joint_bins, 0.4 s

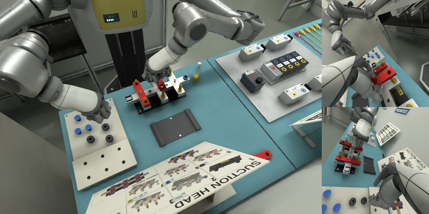R joints 66 61 -44 115 96 -70 -4, 607 -145 153, 0 0 -100, 34 94 0, 18, tips 15 27 134, 17 75 135, 7 47 80, -11 44 71. L joints 55 52 -36 136 86 -77 7, 484 76 113, 1 0 -100, -18 98 0, 10, tips 17 -33 122, 18 -70 123, 7 -49 68, -11 -47 60. Torso joints 629. Base. Camera 911 -21 642, -50 13 -86, 25 97 0

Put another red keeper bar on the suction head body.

128 128 128 128 128 128 128 45 128 128 128 128 128 128 128 128 128 128 128 128 126 129 125 127 122 127 133 0 128 128 128 128 128 128 128 128 128 128 128 128 128 128 128 128
